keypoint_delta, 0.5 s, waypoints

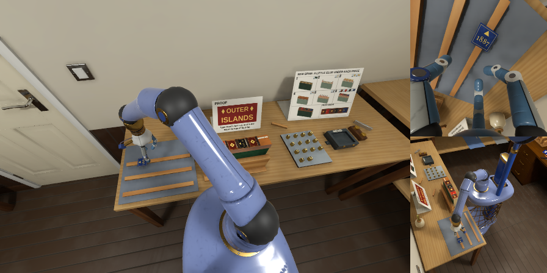R -284 694 424, 1 100 -2, -17 2 99, 51, tips 0 -62 147, 16 10 147, -16 10 147. Base. Head -10 54. Camera 1596, 0 81 59, 100 0 0

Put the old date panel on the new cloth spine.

R445551501497500501497499501t500500500i500500500m500500500 B500500500
